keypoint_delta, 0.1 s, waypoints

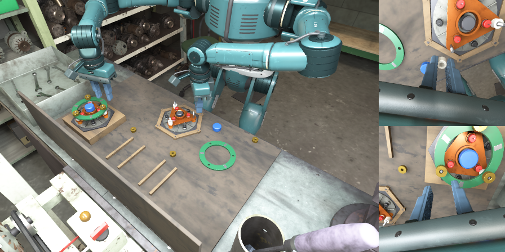R -295 513 655, 0 100 0, -95 0 31, 33. L 31 547 631, 0 100 0, -14 0 99, 15. Base. Camera 650, 0 71 70, 100 0 0

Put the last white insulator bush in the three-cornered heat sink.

R500501500 L485504514500500486494500515 B500500500
